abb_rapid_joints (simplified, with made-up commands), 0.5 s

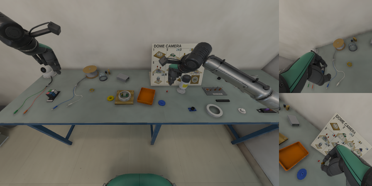R joints 76 49 -57 111 46 -82 51, 591 -168 849, 1 0 -100, 100 1 1, 0, tips 15 35 124, 16 56 125, 7 43 71, -10 40 64, -22 39 57. L joints 83 69 -51 105 55 -90 56, 582 382 934, 0 0 -100, -87 -49 0, 14, tips 15 -26 125, 15 -67 126, 6 -43 75, -10 -40 66, -22 -39 60. Torso joints 145. Base. Head 0 32. Camera 201 0 1180, 68 0 -73, 0 -100 0
T_ROB_R: MoveAbsJ [75.8,48.8,-56.8,110.6,45.8,-82.5,51.3], v10, fine, tool0;
T_ROB_R: g_MoveTo 0.0;
T_ROB_R: Set_thumb [15.3,35.1,124.0];
T_ROB_R: Set_index [16.1,55.7,125.5];
T_ROB_R: Set_middle [6.6,43.5,71.3];
T_ROB_R: Set_ring [-9.8,40.1,63.6];
T_ROB_R: Set_little [-21.6,39.1,57.1];
T_ROB_L: MoveAbsJ [82.8,69.4,-50.8,105.2,55.0,-89.8,56.2], v10, fine, tool0;
T_ROB_L: g_MoveTo 13.6;
T_ROB_L: Set_thumb [14.5,-26.3,124.5];
T_ROB_L: Set_index [15.3,-66.6,125.6];
T_ROB_L: Set_middle [6.3,-43.3,74.6];
T_ROB_L: Set_ring [-9.7,-40.4,65.9];
T_ROB_L: Set_little [-21.7,-39.0,59.6];
Set_torso [144.8];
Set_base [0.0,0.0,0.0];
Set_head [0.0,32.2];

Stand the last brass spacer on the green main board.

T_ROB_R: MoveAbsJ [80.5,29.1,-63.3,103.0,37.9,-90.0,59.9], v300, fine, tool0;
T_ROB_R: g_MoveTo 0.5;
T_ROB_R: Set_thumb [15.4,37.2,123.4];
T_ROB_R: Set_index [16.4,53.8,124.9];
T_ROB_R: Set_middle [6.5,43.4,71.9];
T_ROB_R: Set_ring [-9.8,40.2,64.4];
T_ROB_R: Set_little [-21.4,39.1,56.9];
T_ROB_L: MoveAbsJ [82.9,69.4,-50.8,105.1,55.0,-89.9,56.2], v10, fine, tool0;
T_ROB_L: g_MoveTo 13.8;
T_ROB_L: Set_thumb [14.5,-26.4,124.5];
T_ROB_L: Set_index [15.2,-66.9,125.6];
T_ROB_L: Set_middle [6.2,-43.1,74.5];
T_ROB_L: Set_ring [-9.8,-40.4,66.0];
T_ROB_L: Set_little [-21.5,-39.0,59.7];
Set_base [-0.1,0.0,0.0];
